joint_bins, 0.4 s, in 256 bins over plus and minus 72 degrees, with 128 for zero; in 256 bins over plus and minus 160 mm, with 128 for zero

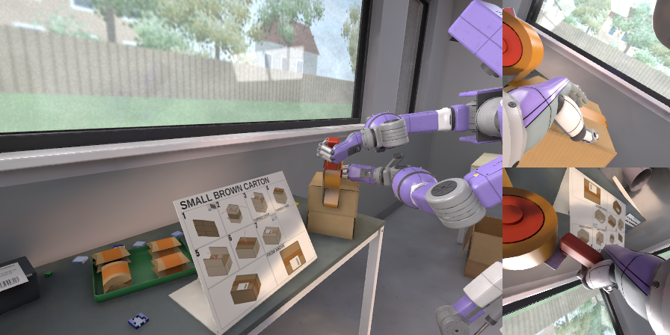R joints 105 17 -88 103 7 -92 -41, 619 -20 356, 83 -53 15, 48 57 -66, 0, tips 35 66 101, 20 39 69, 6 36 67, -9 34 62. L joints 76 3 -90 96 -26 -53 149, 459 -275 213, 22 -91 -35, -97 -15 -19, 60, tips 15 -9 124, 21 -84 125, 4 -84 125, -13 -85 122. Torso joints 441. Base. Camera 693 878 477, 14 -97 -22, -99 -15 2

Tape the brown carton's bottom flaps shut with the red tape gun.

129 111 128 110 129 127 123 0 128 128 128 128 128 128 128 128 128 128 128 129 128 128 128 128 128 128 128 159 128 128 128 128 128 128 128 128 128 128 127 128 128 128 128 128
